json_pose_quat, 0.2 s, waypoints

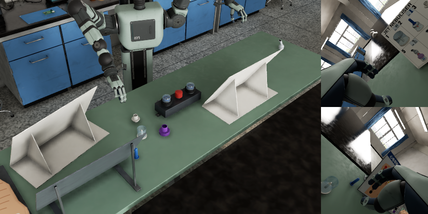R 634 -216 187, 35 6 -94, 92 16 35, 27, tips 12 20 104, 20 59 106, 5 59 105, -8 34 55. L 177 572 282, 24 15 -96, -79 -55 -28, 51, tips 13 -8 104, 20 -71 105, 5 -71 105, -8 -34 55. Base. Camera 1836 -351 1097, -75 20 -62, 26 97 0
{"right": {"position": [0.634, -0.216, 0.187], "rotation": [0.118, 0.633, 0.753, 0.136], "gripper": 0.027, "thumb": [0.012, 0.020, 0.104], "index": [0.020, 0.059, 0.106], "middle": [0.005, 0.059, 0.105], "ring": [-0.008, 0.034, 0.055]}, "left": {"position": [0.177, 0.572, 0.282], "rotation": [0.121, -0.876, 0.461, -0.071], "gripper": 0.051, "thumb": [0.013, -0.008, 0.104], "index": [0.020, -0.071, 0.105], "middle": [0.005, -0.071, 0.105], "ring": [-0.008, -0.034, 0.055]}, "base": [0.000, 0.000, 0.000]}

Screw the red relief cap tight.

{"right": {"position": [0.635, -0.217, 0.187], "rotation": [0.117, 0.633, 0.753, 0.138], "thumb": [0.012, 0.019, 0.105]}, "left": {"position": [0.142, 0.622, 0.277], "rotation": [0.139, -0.935, 0.322, -0.049], "gripper": 0.052, "thumb": [0.013, -0.007, 0.104], "middle": [0.005, -0.072, 0.105]}}
